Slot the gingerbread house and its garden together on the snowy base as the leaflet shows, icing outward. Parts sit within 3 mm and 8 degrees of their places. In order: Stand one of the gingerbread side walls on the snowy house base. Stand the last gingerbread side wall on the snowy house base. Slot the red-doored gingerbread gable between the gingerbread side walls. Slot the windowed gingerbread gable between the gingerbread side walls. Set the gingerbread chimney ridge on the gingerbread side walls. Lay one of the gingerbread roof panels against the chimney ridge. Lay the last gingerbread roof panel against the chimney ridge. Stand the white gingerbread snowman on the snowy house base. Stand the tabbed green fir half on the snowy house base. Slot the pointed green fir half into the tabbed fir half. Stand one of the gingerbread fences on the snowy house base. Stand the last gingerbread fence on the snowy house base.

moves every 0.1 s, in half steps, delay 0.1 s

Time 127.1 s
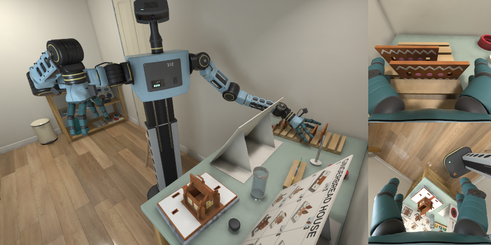C526 R418560381500600500507500600112t519434631i519566631m481566631r481434631e359533421 L669638467566542438431500427112t519585619i519414619m481414619r481586619e564589523

Lt500488507m500512507r500488507
Lt500489507i500511507m500509506r500491506
Lt500489507i500509505m500513507r500487507
Lt500500499i500503501m500504502r500496502
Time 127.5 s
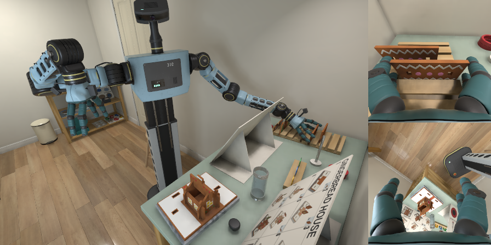C526 R418560381500600500507500600112t519434631i519566631m481566631r481434631e359533421 L669638467566542438431500427112t519573627i519425626m481427627r481573627e564589523

Lt500496501i500510504m500509504r500490504
Lt500495501i500510504m500509503r500491503
L500496500t500494503
L500484500
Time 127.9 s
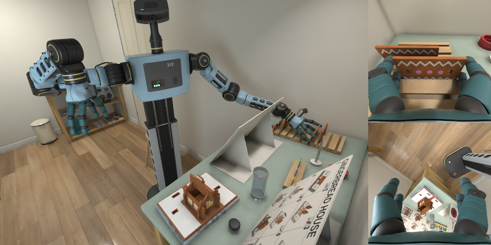C526 R418560382500600500507500600112t519434631i519566631m481566631r481434631e359533421 L669638467566542438431500427112t519571628i519429628m481432629r481569629e564589523

L500472500i500508504
L500462500
L496464501
L496472501
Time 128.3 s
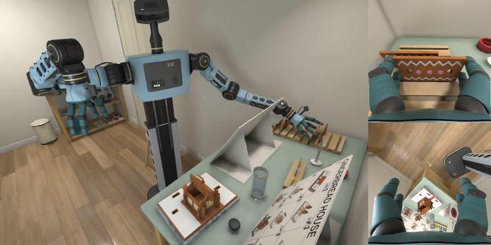C526 R418560381500600500507500600112t519434631i519566631m481566631r481434631e359533421 L670633467566542438432500427112t519571628i519429628m481432629r481569629e564588527

hold
hold
hold
hold
hold
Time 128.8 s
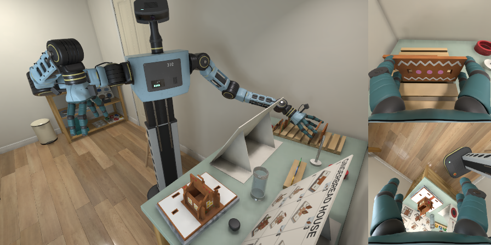C526 R418560381500600500507500600112t519434631i519566631m481566631r481434631e359533421 L669632467566542438431500427112t519571628i519429628m481432629r481569629e565587528

L498488501503506501500
L495474498506512506500
L483444481518526515500
L464422460530538525500
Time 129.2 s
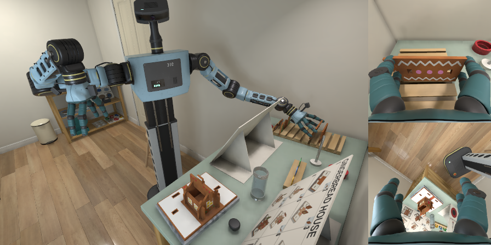C526 R418560381500600500507500600112t519434631i519566631m481566631r481434631e359533421 L669628466561547436427501432112t519571628i519429628m481432629r481569629e567584531

L439412435546546533500e558418509
L418416419556546538500e560418477
L400428410564540537500e552428450
L391438409565534532500e543444425
